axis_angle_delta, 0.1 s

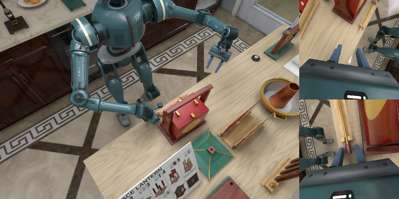R 474 -57 21, -4 47 -88, 100 8 -1, 34. L 467 335 199, 16 -43 -89, -94 -34 0, 45. Base. Camera 887 -358 1064, -44 27 -86, 54 84 -1

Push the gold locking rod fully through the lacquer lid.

right position: -0.1 0.0 0.0; rotation: -0.57 -0.82 -0.03 0.5; gripper: 0.0
left position: 0.0 0.0 0.0
base: 0.0 0.0 0.0
